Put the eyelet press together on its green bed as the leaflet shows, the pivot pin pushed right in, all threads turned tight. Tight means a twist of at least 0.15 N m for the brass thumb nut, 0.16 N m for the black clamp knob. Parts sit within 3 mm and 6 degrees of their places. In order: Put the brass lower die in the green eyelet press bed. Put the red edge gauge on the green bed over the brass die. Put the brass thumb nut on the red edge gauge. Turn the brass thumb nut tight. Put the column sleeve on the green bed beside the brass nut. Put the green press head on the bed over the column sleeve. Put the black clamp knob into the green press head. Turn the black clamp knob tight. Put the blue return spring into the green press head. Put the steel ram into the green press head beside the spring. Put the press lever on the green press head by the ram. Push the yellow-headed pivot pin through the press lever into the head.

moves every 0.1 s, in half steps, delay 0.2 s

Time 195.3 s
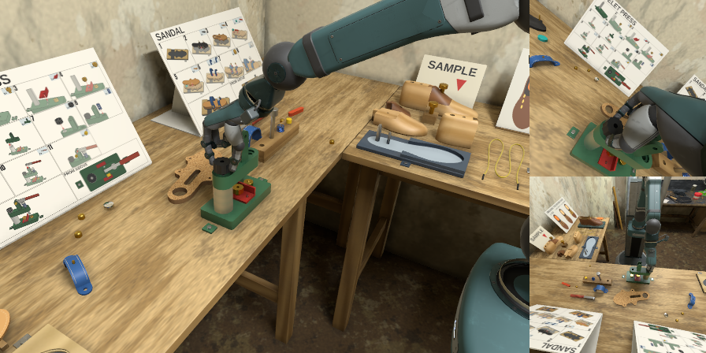C533 R487607424494599492419500559016t511525624i515568625m506545563e587520376

R502500506494514506500
hold
hold
R500500504504494496500t513522494i502483495
R500500502510484492500t505507499i501494499
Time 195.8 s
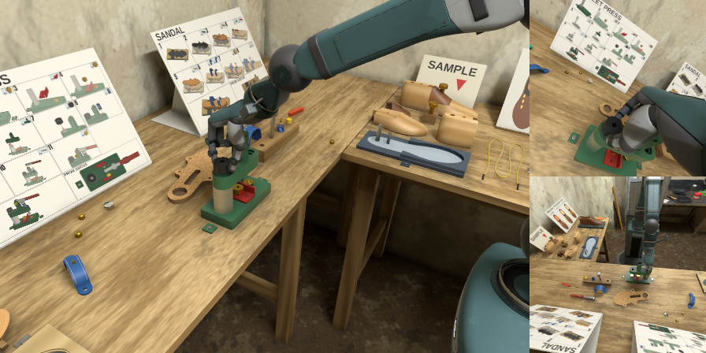C533 R487607424488598487425500566016t511525624i515568625m506545563e588520376

R498500502512482491500t500499500i500501500
R498500502512480491500t500497500i500503500
R500500500514480491500t500495500i500505500
R500500500512480493500t502491500i500510500m500499505
R500500500508488496500t503492500i500507500m500500506
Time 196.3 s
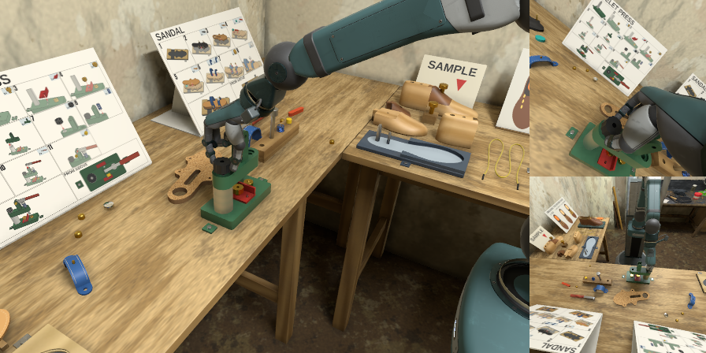C533 R487607424497600495416500554020t511522624i515571625m506545563e587520376

Rt503496500i500504500m500500507
Rt502500500m500500506
Rm500499505
Rt501501500
Rm500500502
